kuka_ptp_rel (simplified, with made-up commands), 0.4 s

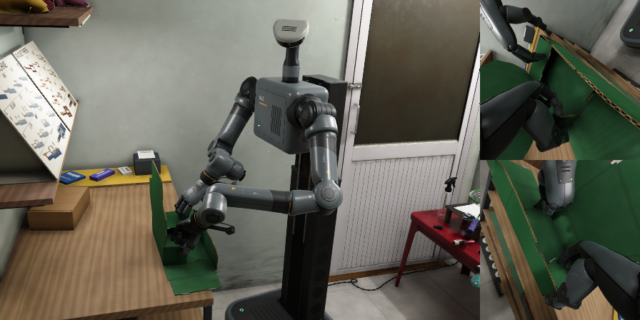R joints 30 7 -65 98 -4 -101 50, 456 59 79, -6 -36 -93, 97 21 -15, 62, tips 17 8 124, 27 86 125, 6 86 124, -16 85 121. L joints 11 42 -20 102 66 -60 -84, 571 228 40, 51 5 -86, 6 99 9, 0, tips 18 -29 109, 24 -44 105, 6 -45 63, -14 -43 56. Torso joints 728. Base. Camera 974 1405 807, -43 -84 -34, -89 45 4

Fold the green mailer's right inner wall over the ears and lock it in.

R: PTP_REL {A1 5.86, A2 2.19, A3 2.44, A4 0.05, A5 15.67, A6 -1.54, A7 -8.91}
R: GRIP(72.2)
R: SET_thumb({thumb_x -0.1, thumb_y -3.1, thumb_z 0.1})
R: SET_index({index_x 0.8, index_y 5.1, index_z -1.0})
R: SET_middle({middle_x 0.0, middle_y 2.7, middle_z 0.0})
R: SET_ring({ring_x -0.1, ring_y 3.9, ring_z 0.1})
L: PTP_REL {A1 0.02, A2 0.05, A3 0.04, A4 0.10, A5 0.01, A6 -0.08, A7 0.10}
L: SET_thumb({thumb_x 0.0, thumb_y 1.1, thumb_z 0.1})
L: SET_index({index_x 0.5, index_y -1.7, index_z 2.1})
SET_torso({t1 -0.9})
